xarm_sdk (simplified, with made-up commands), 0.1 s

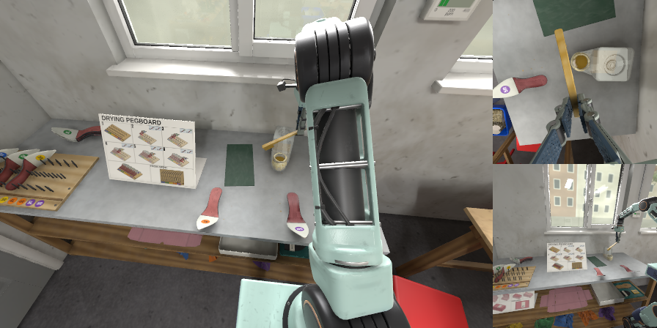R 630 -3 273, 0 -7 -100, 99 14 -1, 13. Base. Head 6 49. Camera -2 141 764, 66 7 -75, 10 -99 0
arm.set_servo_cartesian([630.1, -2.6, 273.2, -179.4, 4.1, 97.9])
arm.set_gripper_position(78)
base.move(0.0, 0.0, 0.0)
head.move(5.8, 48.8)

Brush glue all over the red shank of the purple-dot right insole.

arm.set_servo_cartesian([630.2, -1.1, 273.2, -179.4, 4.1, 97.9])
arm.set_gripper_position(57)
base.move(0.8, -11.8, 0.0)
head.move(5.6, 48.7)
